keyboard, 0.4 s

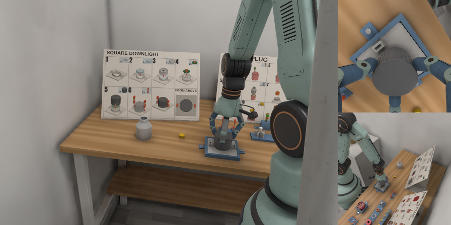R 212 440 745, 0 100 0, -98 0 -21, 55, tips 0 -35 146, 31 18 146, -31 18 146. Base. Camera 497, 2 43 90, 100 -5 0

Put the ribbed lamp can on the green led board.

> d1 w1 e46 x14
